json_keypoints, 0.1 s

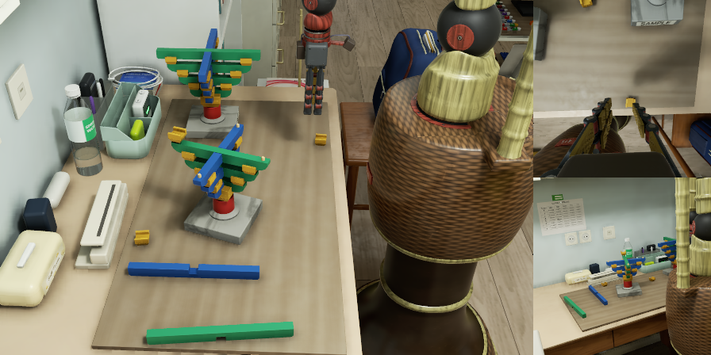R 325 -191 159, 1 1 -100, -7 -100 -1, 41. Camera 493 1158 955, -3 -79 -61, -100 4 0
{"arm": {"points": [323.6, -191.3, 278.7, 326.9, -160.0, 158.9, 322.5, -221.2, 158.5]}}

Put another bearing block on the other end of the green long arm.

{"arm": {"points": [300.9, -209.2, 238.2, 305.9, -179.1, 118.2, 295.7, -239.7, 118.3]}}
